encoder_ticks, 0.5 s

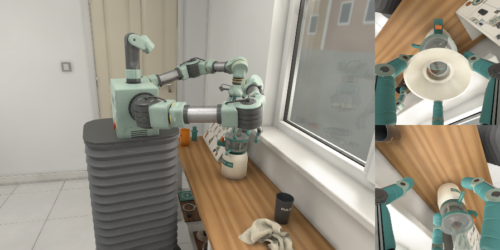R joints 96 39 -83 100 -127 124 88, 502 -198 311, -1 0 -100, -34 94 0, 89, tips 0 -53 147, 46 27 147, -45 26 146. L joints 108 7 -93 68 -113 118 92, 550 -1 369, -1 1 -100, 35 94 0, 78, tips 0 55 147, 36 -20 146, -39 -21 146. Torso joints 381. Base. Camera -133 -1144 740, 32 89 -32, 94 -34 2
3136,2491,1107,3183,602,3461,3053,89,0,-53,147,46,27,147,-45,26,146,3272,2123,986,2826,763,3386,3097,78,0,55,147,36,-20,146,-39,-21,146,381,0,0,2048

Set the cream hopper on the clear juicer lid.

3136,2492,1108,3184,603,3461,3054,90,0,-53,147,46,27,147,-46,26,146,3253,2091,979,2774,756,3366,3086,63,0,48,147,29,-15,145,-31,-13,145,381,0,0,2048
